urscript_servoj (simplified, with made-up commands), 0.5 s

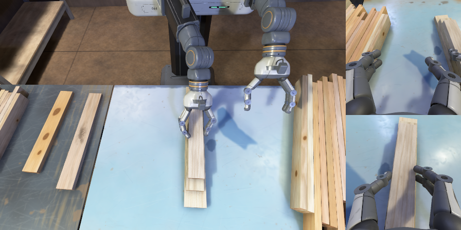R joints -21 80 114 -22 -42 114, 707 18 54, 67 0 -74, 11 -99 11, 46, tips 0 -32 146, 12 29 146, -12 32 147. L joints 8 87 9 9 -41 70, 653 231 138, 73 0 -68, -9 -99 -10, 95, tips 0 57 146, 12 -55 147, -12 -55 146. Torso joints 669. Camera 961 -24 637, -48 -6 -87, -4 100 -5
right: servoj([-0.3667, 1.3960, 0.114, -0.3784, -0.7267, 1.9841])
right: rq_move(162)
right: set_thumb([0.000, -0.032, 0.146])
right: set_index([0.012, 0.029, 0.146])
right: set_middle([-0.012, 0.032, 0.147])
left: servoj([0.1395, 1.5201, 0.009, 0.1516, -0.7131, 1.2273])
left: rq_move(63)
left: set_thumb([0.000, 0.057, 0.146])
left: set_index([0.012, -0.055, 0.147])
left: set_middle([-0.012, -0.055, 0.146])
set_torso([0.669])

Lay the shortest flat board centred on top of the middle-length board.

right: servoj([-0.3649, 1.4465, 0.108, -0.3558, -0.7735, 1.9544])
right: rq_move(100)
right: set_thumb([0.000, -0.047, 0.145])
right: set_index([0.012, 0.047, 0.146])
right: set_middle([-0.012, 0.047, 0.146])
left: rq_move(61)
left: set_index([0.012, -0.056, 0.147])
left: set_middle([-0.012, -0.056, 0.147])
